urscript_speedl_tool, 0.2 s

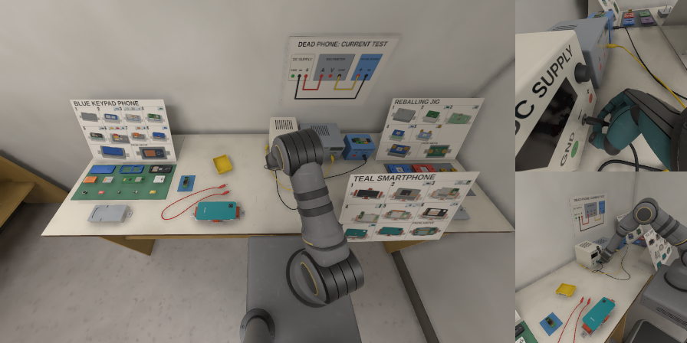R 132 702 562, -19 67 72, 92 38 -11, 3, tips 14 27 90, 16 45 93, 5 38 53. Base. Camera 736, 0 82 57, 100 0 0

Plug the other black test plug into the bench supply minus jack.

speedl(in_tool([0.009, -0.002, 0.012, -0.01, 0.02, 0.01]), a=5)
rq_move(255)
set_thumb([0.000, 0.000, 0.000])
set_index([0.000, 0.000, 0.000])
set_middle([0.000, 0.000, 0.000])
set_base([0.000, 0.000, 0.00])
